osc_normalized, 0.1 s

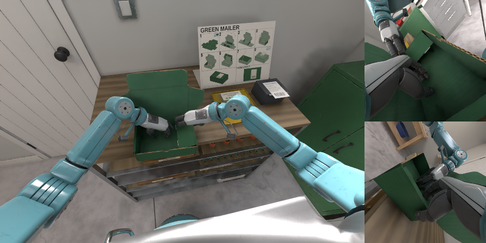R 474 -107 58, 44 17 -88, 6 97 22, 44, tips 14 18 124, 20 77 125, 4 76 125. L 467 10 17, 11 -1 -99, 6 100 0, 27, tips 15 -24 124, 21 -64 124, 4 -68 125. Base. Camera 122 -14 546, 60 -12 -79, -20 -98 0

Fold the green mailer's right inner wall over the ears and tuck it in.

[0.001, -0.004, -0.040, -0.088, 0.003, 0.000, 0.25, 0.000, 0.019, 0.000, 0.000, -0.012, 0.000, 0.000, -0.010, 0.000, 0.000, 0.000, 0.000, 0.000, 0.000, 0.000, 0.47, 0.000, 0.000, 0.000, 0.000, 0.000, 0.000, 0.000, 0.000, 0.000, 0.000, 0.000, 0.000]
